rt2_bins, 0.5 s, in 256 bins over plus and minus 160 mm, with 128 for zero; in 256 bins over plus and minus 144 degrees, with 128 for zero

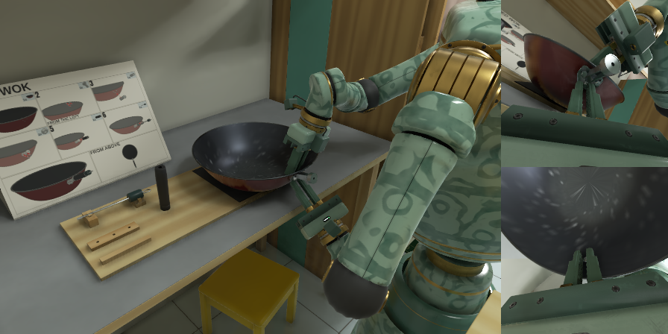R 375 145 87, 25 18 -95, -10 -97 -21, 9. L 355 149 60, 80 -21 56, -45 -82 34, 8. Base. Camera 24 830 537, 49 -71 -50, -82 -57 1

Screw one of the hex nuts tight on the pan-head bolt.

0 128 128 128 128 128 128 241 129 132 128 160 113 148 254 128 128 128
